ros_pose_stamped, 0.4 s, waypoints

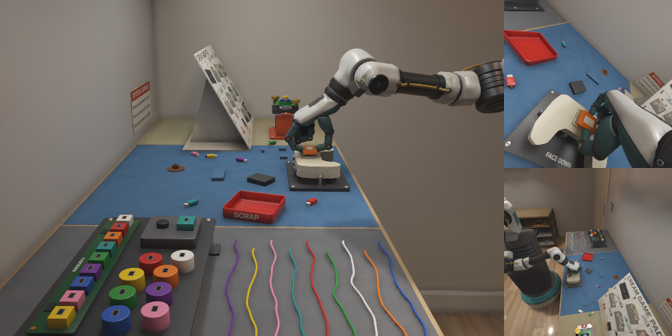R 474 -512 58, -1 -5 -100, 98 -20 0, 15, tips 17 25 106, 17 67 108, 6 45 66, -10 42 58, -21 41 53. Base. Camera 780 528 372, -15 -94 -31, -99 16 0
pose: {position: {x: 0.4741, y: -0.5116, z: 0.0580}, orientation: {x: 0.773, y: 0.634, z: -0.021, w: 0.014}}
gripper: {position: 0.0155}
thumb: {thumb_x: 0.0169, thumb_y: 0.0255, thumb_z: 0.1065}
index: {index_x: 0.0172, index_y: 0.0674, index_z: 0.1078}
middle: {middle_x: 0.0063, middle_y: 0.0445, middle_z: 0.0658}
ring: {ring_x: -0.0098, ring_y: 0.0417, ring_z: 0.0582}
little: {little_x: -0.0215, little_y: 0.0413, little_z: 0.0527}
base: {forward: 0.0000, left: 0.0000, turn_left: 0.000}

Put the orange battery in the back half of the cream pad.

pose: {position: {x: 0.4745, y: -0.5125, z: 0.0563}, orientation: {x: 0.772, y: 0.635, z: -0.021, w: 0.013}}
gripper: {position: 0.0003}
thumb: {thumb_x: 0.0165, thumb_y: 0.0274, thumb_z: 0.1054}
index: {index_x: 0.0182, index_y: 0.0633, index_z: 0.1063}
middle: {middle_x: 0.0063, middle_y: 0.0443, middle_z: 0.0660}
ring: {ring_x: -0.0100, ring_y: 0.0410, ring_z: 0.0587}
little: {little_x: -0.0211, little_y: 0.0413, little_z: 0.0525}
base: {forward: 0.0002, left: -0.0001, turn_left: 0.000}
